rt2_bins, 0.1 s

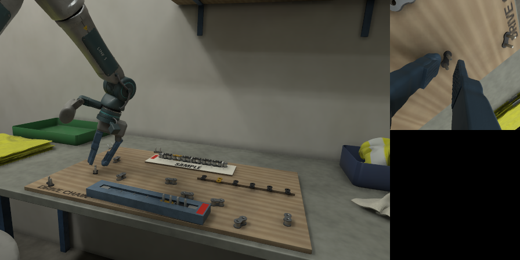R 494 -64 53, -15 30 -94, -43 84 34, 24. Base. Camera -247 -481 345, 97 13 -22, 14 -99 5

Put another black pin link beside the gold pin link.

0 128 128 125 128 128 128 215 128 128 128
